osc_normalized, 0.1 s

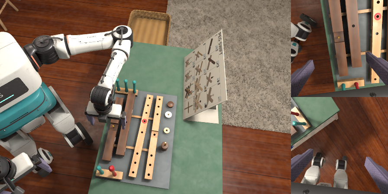R 436 -61 328, 0 0 -100, 0 -100 0, 128. L 373 284 186, -1 -2 -100, 72 69 -2, 128. Base. Camera 766 149 1172, -35 31 -88, 63 78 2

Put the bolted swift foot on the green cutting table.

[0.000, 0.000, 0.000, 0.000, 0.000, 0.000, -1.00, 0.000, -0.004, -0.005, 0.008, -0.013, -0.015, -1.00, 0.000, 0.000, 0.000]
